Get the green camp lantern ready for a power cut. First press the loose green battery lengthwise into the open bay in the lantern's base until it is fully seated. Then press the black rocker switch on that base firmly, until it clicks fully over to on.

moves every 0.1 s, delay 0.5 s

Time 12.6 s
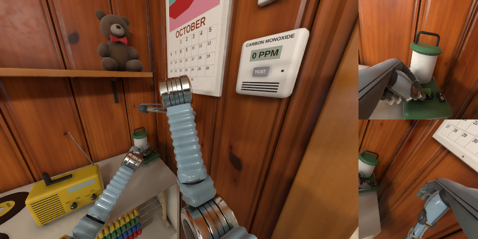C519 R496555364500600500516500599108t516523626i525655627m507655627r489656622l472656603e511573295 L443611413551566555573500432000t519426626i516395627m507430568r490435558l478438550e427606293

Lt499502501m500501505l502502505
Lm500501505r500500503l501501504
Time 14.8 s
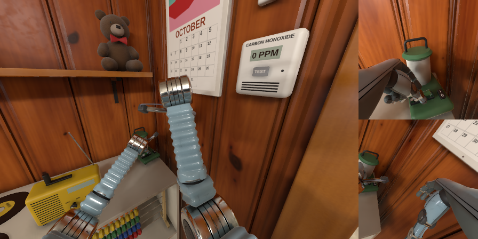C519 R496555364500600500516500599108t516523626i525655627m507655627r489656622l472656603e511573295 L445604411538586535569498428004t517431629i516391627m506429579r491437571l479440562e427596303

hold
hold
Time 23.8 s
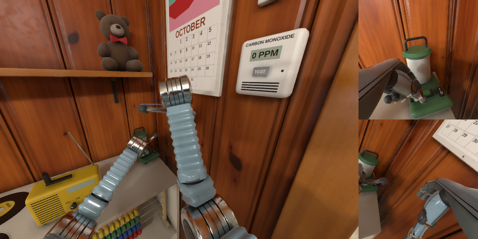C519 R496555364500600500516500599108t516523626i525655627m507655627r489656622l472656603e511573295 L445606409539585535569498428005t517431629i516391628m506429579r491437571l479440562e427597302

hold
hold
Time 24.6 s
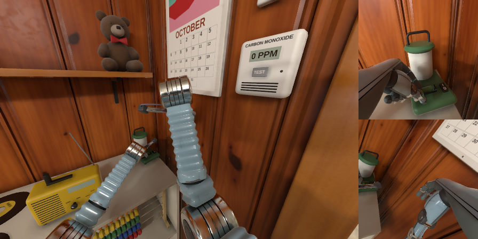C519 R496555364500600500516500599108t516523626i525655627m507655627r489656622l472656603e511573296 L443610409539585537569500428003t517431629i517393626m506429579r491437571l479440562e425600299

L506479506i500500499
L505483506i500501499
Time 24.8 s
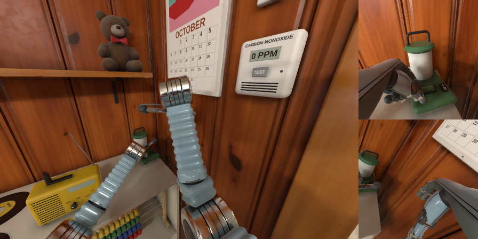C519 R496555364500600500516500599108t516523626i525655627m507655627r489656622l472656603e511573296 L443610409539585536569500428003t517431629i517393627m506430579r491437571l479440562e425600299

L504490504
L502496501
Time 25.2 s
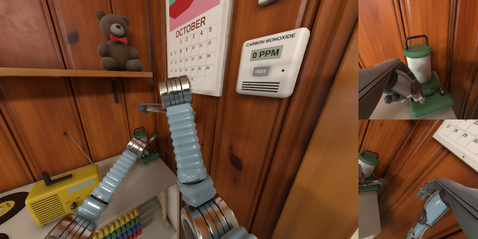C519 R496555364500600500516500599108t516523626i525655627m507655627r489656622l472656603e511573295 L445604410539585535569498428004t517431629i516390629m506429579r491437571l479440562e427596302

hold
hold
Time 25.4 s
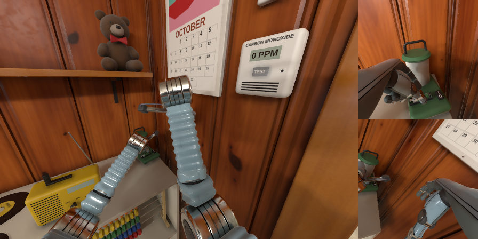C519 R496555364500600500516500599108t516523626i525655627m507655627r489656622l472656603e511573295 L446602411539585535569498428004t517431629i516391628m506429579r491437571l479440562e428595303

R501500499
hold
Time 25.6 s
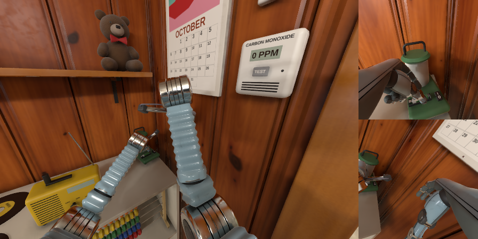C519 R496555364500600500516500599108t516523626i525655627m507655627r489656622l472656603e511573295 L446601411539585535569498428005t517431629i516391628m506429579r491437571l479440562e428595304

hold
hold
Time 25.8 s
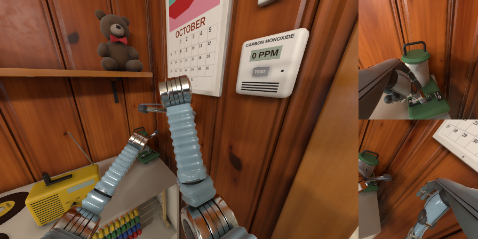C519 R496555364500600500516500599108t516523626i525655627m507655627r489656622l472656603e511573295 L446601411539585535569498428005t517431629i516391628m506429579r491437571l479440562e428595304

hold
hold
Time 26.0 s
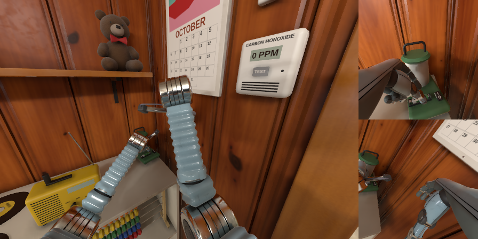C519 R496555364500600500516500599108t516523626i525655627m507655627r489656622l472656603e511573295 L446601411539585535569498428005t517431629i516391628m506429579r491437571l479440562e428595304

hold
hold
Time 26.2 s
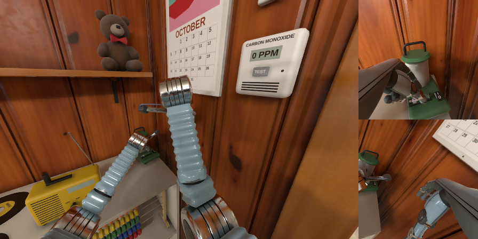C519 R496555364500600500516500599108t516523626i525655627m507655627r489656622l472656603e511573295 L446601411539585535569498428005t517431629i516391628m506429579r491437571l479440562e428595304

hold
hold
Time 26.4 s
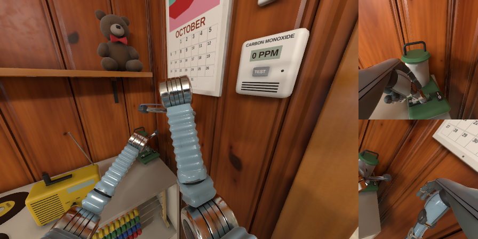C519 R496555364500600500516500599108t516523626i525655627m507655627r489656622l472656603e511573295 L446601411539585535569498428005t517431629i516391628m506429579r491437571l479440562e428595304

hold
hold
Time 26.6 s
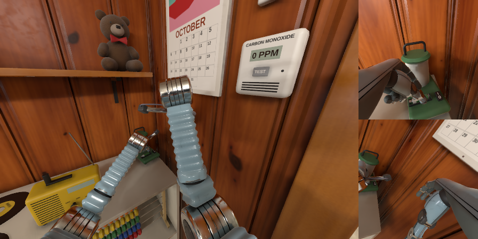C519 R496555364500600500516500599108t516523626i525655627m507655627r489656622l472656603e511573295 L446601411539585535569498428005t517431629i516391628m506429579r491437571l479440562e428595304

hold
hold
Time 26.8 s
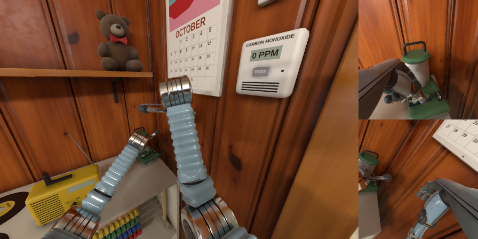C519 R496555364500600500516500599108t516523626i525655627m507655627r489656622l472656603e511573295 L446601411539585535569498428005t517431629i516391628m506429579r491437571l479440562e428595304

hold
hold
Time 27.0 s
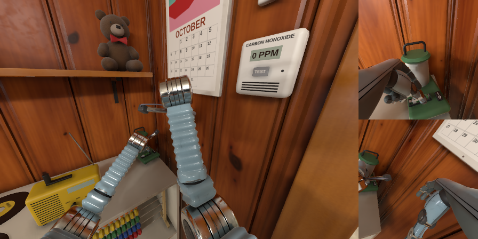C519 R496555364500600500516500599108t516523626i525655627m507655627r489656622l472656603e511573295 L446601411539585535569498428005t517431629i516391628m506429579r491437571l479440562e428595304

hold
hold
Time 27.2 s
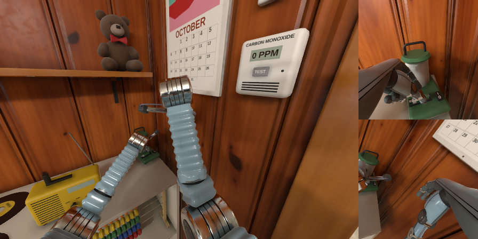C519 R496555364500600500516500599108t516523626i525655627m507655627r489656622l472656603e511573295 L446601411539585535569498428005t517431629i516391628m506429579r491437571l479440562e428595304

hold
hold
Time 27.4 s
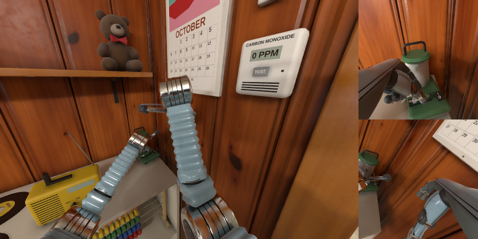C519 R496555364500600500516500599108t516523626i525655627m507655627r489656622l472656603e511573295 L446601411539585535569498428005t517431629i516391628m506429579r491437571l479440562e428595304

hold
hold
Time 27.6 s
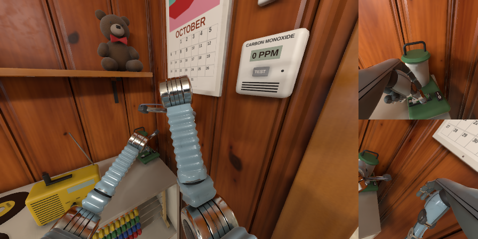C519 R496555364500600500516500599108t516523626i525655627m507655627r489656622l472656603e511573295 L446601411539585535569498428005t517431629i516391628m506429579r491437571l479440562e428595304

hold
hold
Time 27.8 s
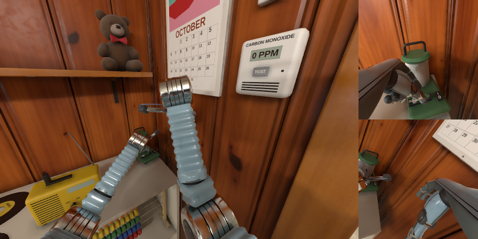C519 R496555364500600500516500599108t516523626i525655627m507655627r489656622l472656603e511573295 L446601411539585535569498428005t517431629i516391628m506429579r491437571l479440562e428595304

hold
L507503507
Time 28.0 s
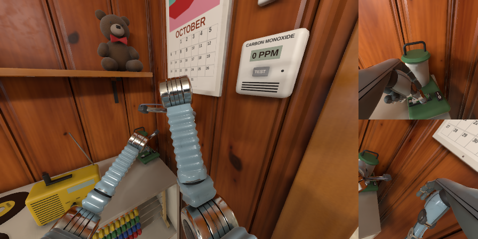C519 R496555364500600500516500599108t516523626i525655627m507655627r489656622l472656603e511573295 L446601411539585535569498428005t517431629i516391628m506429579r491437571l479440562e428595304

L515508515
L520511519e517490512
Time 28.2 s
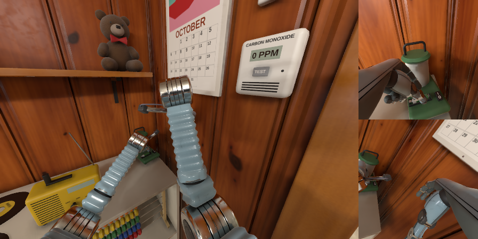C519 R496555364500600500516500599108t516523626i525655627m507655627r489656622l472656603e511573295 L446601411539585535569498428005t517431629i516391628m506429579r491437571l479440562e428595304

L520511519500499501500
L514512514
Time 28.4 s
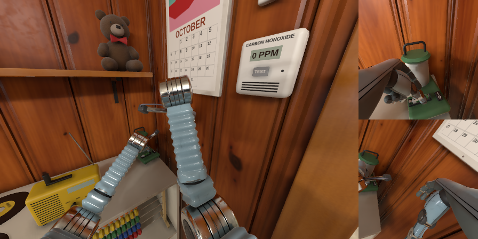C519 R496555364500600500516500599108t516523626i525655627m507655627r489656622l472656603e511573295 L446601411539585535569498428005t517431629i516391628m506429579r491437571l479440562e428595304

L508515507
L503514503
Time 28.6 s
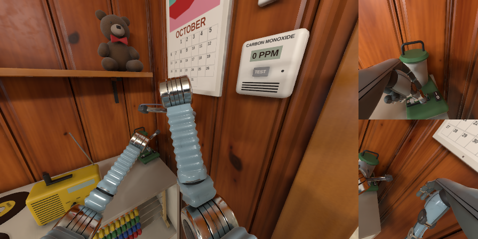C519 R496555364500600500516500599108t516523626i525655627m507655627r489656622l472656603e511573295 L448603414539585535569498428005t517431629i516391628m506429579r491437571l479440562e430594304

L501512501
L500513499
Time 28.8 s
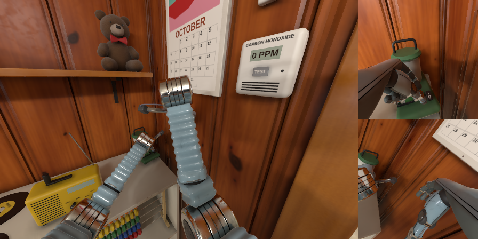C519 R496555364500600500516500599108t516523626i525655627m507655627r489656622l472656603e511574295 L452605418539585535569498428005t517431629i516391628m506429579r491437571l479440562e433592307

L501518499
L501520499
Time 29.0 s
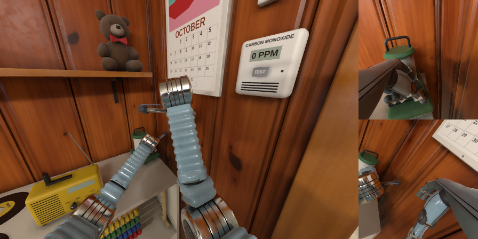C519 R496555364500600500516500599108t516523626i525655627m507655627r489656622l472656603e511574295 L455609421538586535570498428005t517431629i516391628m506429579r491437571l479440562e438591309

R500500501 L501521498i499501501
L501522498i499501502
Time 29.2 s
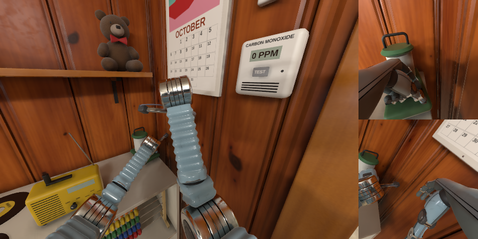C519 R496555364500600500516500599108t516523626i525655627m507655627r489656622l472656603e511574295 L455611422538585535570499428004t517431629i516392627m506429579r491437571l479440562e438591309

L501521498496500499500
hold
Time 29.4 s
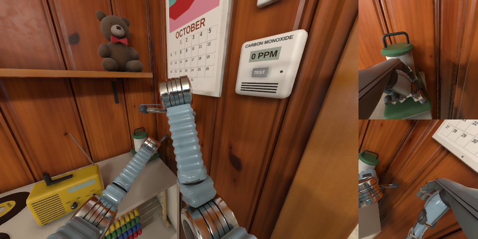C519 R496555364500600500516500599108t516523626i525655627m507655627r489656622l472656603e511574296 L455612422538585537570500428004t517431629i517391626m506429579r491437571l479440562e438592309

Li498500504
hold
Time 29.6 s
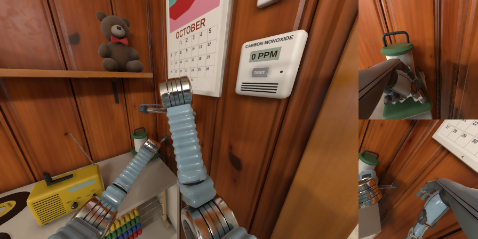C519 R496555364500600500516500599108t516523626i525655627m507655627r489656622l472656603e511574296 L455612423538585538569501428004t517431629i517391626m506429579r491437571l479440562e438592309

Li498499505
L502515498t499508499i498488504
